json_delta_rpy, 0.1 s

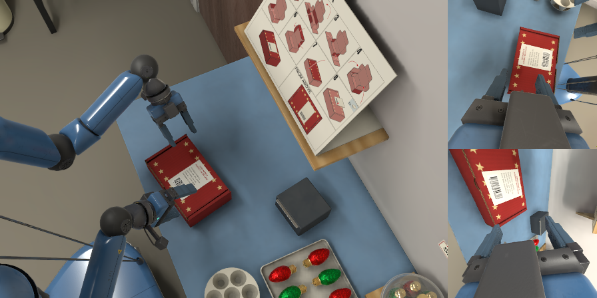R 434 -4 167, 76 11 -64, 64 9 77, 93. L 525 177 160, 9 -64 -77, -99 -14 0, 61. Base. Camera 350 -486 1479, 18 39 -90, 88 -48 -3

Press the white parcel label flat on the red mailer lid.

{"right": {"position": {"x": -0.3, "y": -1.4, "z": 1.6}, "grip": 1.00}, "left": {"position": {"x": -0.4, "y": 1.7, "z": 1.4}, "grip": 1.00}}
